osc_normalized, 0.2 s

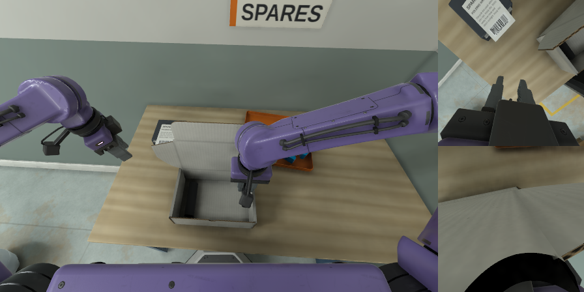R 325 -78 118, 0 -1 -100, -6 -100 1, 23. L 406 277 181, 9 -15 -98, -85 -53 0, 30. Base. Head 0 54. Camera 123 1 602, 58 0 -81, 0 -100 0

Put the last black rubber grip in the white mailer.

[0.000, 0.031, -0.238, 0.000, 0.000, 0.000, 1.00, 0.000, 0.000, 0.000, 0.000, 0.000, 0.000, 0.35, 0.000, 0.000, 0.000, 0.000, 0.000]
